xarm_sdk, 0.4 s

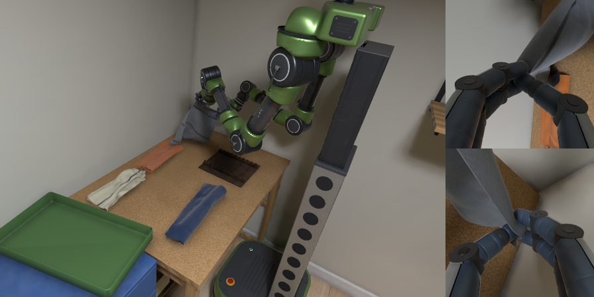R 575 -283 201, 76 -8 -64, 43 -68 60, 0, tips 0 -5 145, 12 2 147, -12 2 146. L 586 -79 334, 67 -45 -59, -66 0 -75, 0, tips 0 2 144, 12 0 145, -12 -2 147. Base. Camera -156 1123 939, 37 -77 -52, -86 -50 13
right.set_servo_cartesian([574.5, -282.8, 200.5, 137.1, -29.0, 56.4])
right.set_gripper_position(0)
right.move_thumb(0.0, -5.5, 145.1)
right.move_index(11.5, 1.9, 147.0)
right.move_middle(-11.5, 2.5, 146.2)
left.set_servo_cartesian([585.9, -79.1, 333.8, -128.4, -17.5, -110.4])
left.set_gripper_position(0)
left.move_thumb(0.0, 2.3, 144.3)
left.move_index(11.5, -0.4, 145.3)
left.move_middle(-11.5, -2.4, 146.6)
base.move(0.0, 0.0, 0.0)

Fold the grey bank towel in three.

right.set_servo_cartesian([591.1, -287.4, 261.2, 130.0, -23.1, 68.7])
right.move_thumb(0.0, 17.2, 131.7)
right.move_index(11.5, -17.9, 135.8)
right.move_middle(-11.5, -15.2, 136.9)
left.set_servo_cartesian([599.7, -66.8, 364.9, -124.8, -13.3, -108.3])
left.move_thumb(0.0, -18.2, 131.6)
left.move_index(11.5, 15.7, 136.5)
left.move_middle(-11.5, 15.7, 136.5)
base.move(-0.2, 0.0, 0.0)
